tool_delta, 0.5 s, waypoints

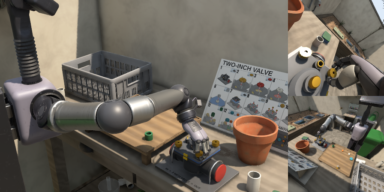R 155 645 931, 0 100 1, 52 1 -86, 27, tips 13 20 104, 20 59 105, 5 59 105, -8 34 53. Base. Camera 768, -2 42 91, 100 4 0

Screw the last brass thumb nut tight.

R500499500499500385491t500504500i499495500m500495500r500500503 B501500500
